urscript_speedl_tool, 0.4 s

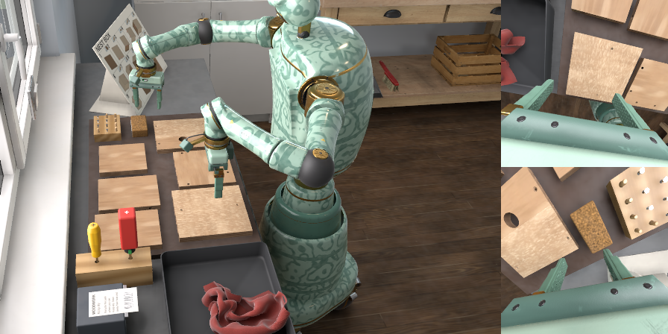R -296 1110 1843, 0 100 -2, -100 0 8, 68. L -38 1024 1315, 0 100 0, -19 0 98, 110. Base. Camera 1215, 3 59 80, 100 -6 0

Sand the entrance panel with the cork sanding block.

speedl(in_tool([0.060, 0.052, 0.066, -0.01, -0.01, -0.58]), a=5) # right
rq_move(97) # right
speedl(in_tool([0.000, 0.000, 0.000, 0.00, 0.00, 0.00]), a=5) # left
rq_move(0) # left
set_base([0.000, 0.000, 0.000])
